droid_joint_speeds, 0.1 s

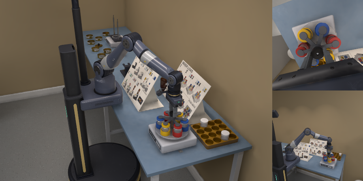R joints 62 53 55 0 73 117, 337 -511 186, 0 1 -100, -2 100 1, 37. Torso joints 560. Base. Camera -281 -1746 1111, 27 83 -49, 95 -32 -2

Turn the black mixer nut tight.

[0.00, 0.00, 0.00, 0.01, -0.01, 2.07, 0.72, 0.000, 0.000, 0.000, 0.00]
